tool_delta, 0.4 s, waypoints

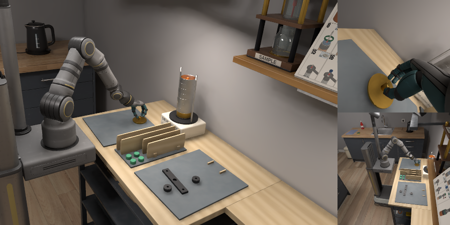R -93 778 1531, 17 98 10, 83 -20 51, 19, tips 12 23 104, 20 55 105, 5 56 105. Base. Camera 1663, 4 44 90, 100 -8 0

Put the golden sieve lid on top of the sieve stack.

R501498510500500500487t500506500i500493500m500492500 B500500500
